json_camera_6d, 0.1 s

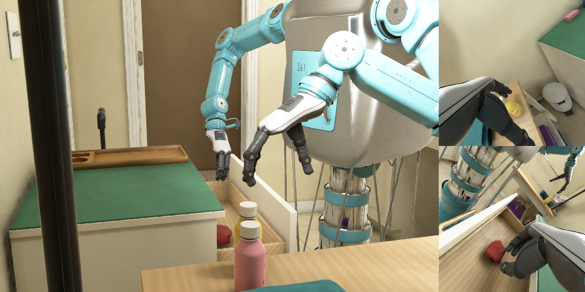R 2 89 1403, -10 97 20, 22 22 -95, 24, tips 15 27 124, 21 65 126, 4 66 125. L 103 45 776, 1 97 23, 92 -10 38, 96, tips 15 12 123, 21 -106 124, 4 -106 125. Base. Camera 1185, -1 -97 -23
{"right": {"position": [0.002, 0.089, 1.403], "rotation": [0.971, 0.050, 0.234, 0.218, 0.221, -0.951], "gripper": 0.024, "thumb": [0.015, 0.027, 0.124], "index": [0.021, 0.065, 0.126], "middle": [0.004, 0.066, 0.125]}, "left": {"position": [0.103, 0.045, 0.776], "rotation": [-0.397, -0.209, 0.894, 0.918, -0.100, 0.384], "gripper": 0.096, "thumb": [0.015, 0.012, 0.123], "index": [0.021, -0.106, 0.124], "middle": [0.004, -0.106, 0.125]}, "base": [0.000, 0.000, 0.000]}

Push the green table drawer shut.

{"right": {"position": [0.028, 0.072, 1.426], "rotation": [0.977, 0.102, 0.189, 0.167, 0.196, -0.966], "gripper": 0.014, "thumb": [0.015, 0.031, 0.124], "index": [0.021, 0.059, 0.126], "middle": [0.004, 0.062, 0.125]}, "left": {"position": [0.103, 0.045, 0.777], "rotation": [-0.397, -0.208, 0.894, 0.918, -0.100, 0.384], "gripper": 0.096, "thumb": [0.015, 0.012, 0.123], "index": [0.021, -0.106, 0.124], "middle": [0.004, -0.106, 0.125]}, "base": [0.000, 0.000, 0.000]}
